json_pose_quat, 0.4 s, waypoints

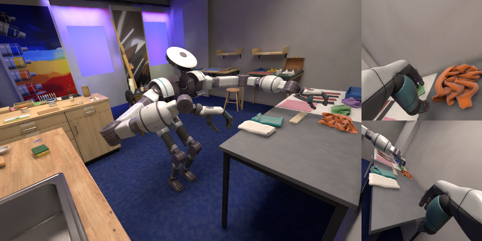R 688 -199 986, 26 29 -92, 59 71 39, 40, tips 21 28 153, 30 88 154, 6 88 154. L 928 697 908, 39 28 -88, -72 -50 -48, 47, tips 21 -24 153, 29 -91 155, 6 -91 155. Base. Camera 1176 -867 1407, -72 57 -41, 65 76 -8
{"right": {"position": [0.688, -0.199, 0.986], "rotation": [0.071, 0.336, 0.921, 0.185], "gripper": 0.040, "thumb": [0.021, 0.028, 0.153], "index": [0.030, 0.088, 0.154], "middle": [0.006, 0.088, 0.154]}, "left": {"position": [0.928, 0.697, 0.908], "rotation": [0.220, -0.859, 0.447, -0.115], "gripper": 0.047, "thumb": [0.021, -0.024, 0.153], "index": [0.029, -0.091, 0.155], "middle": [0.006, -0.091, 0.155]}, "base": [0.000, 0.000, 0.000]}

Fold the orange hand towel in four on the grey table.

{"right": {"position": [0.688, -0.198, 0.987], "thumb": [0.022, 0.028, 0.153]}, "left": {"position": [0.943, 0.691, 0.888], "rotation": [0.262, -0.847, 0.441, -0.138], "gripper": 0.038, "thumb": [0.021, -0.027, 0.153], "index": [0.029, -0.086, 0.155], "middle": [0.006, -0.088, 0.155]}, "base": [0.000, -0.001, 0.000]}
